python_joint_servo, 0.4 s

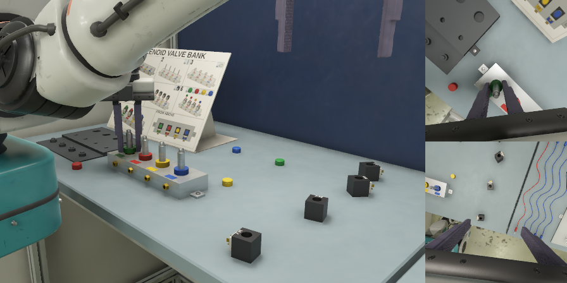R joints 163 63 -132 92 -61 115 -156, 360 -420 309, 0 0 -100, 0 -100 0, 128. L joints 106 28 -109 98 102 -78 111, 461 113 41, 0 0 -100, 70 -71 0, 31. Torso joints 356. Base. Camera -188 -635 339, 77 58 -28, 60 -80 1
right.servo_j([2.840, 1.103, -2.300, 1.600, -1.057, 2.010, -2.728])
right.gripper.move(0.128)
left.servo_j([1.848, 0.497, -1.894, 1.709, 1.787, -1.357, 1.932])
left.gripper.move(0.031)
torso.move(0.356)
base.move(0.000, 0.000, 0.000)

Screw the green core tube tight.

right.servo_j([2.840, 1.102, -2.300, 1.599, -1.057, 2.011, -2.728])
left.servo_j([1.801, 0.513, -1.832, 1.712, 1.748, -1.399, 1.060])
left.gripper.move(0.000)
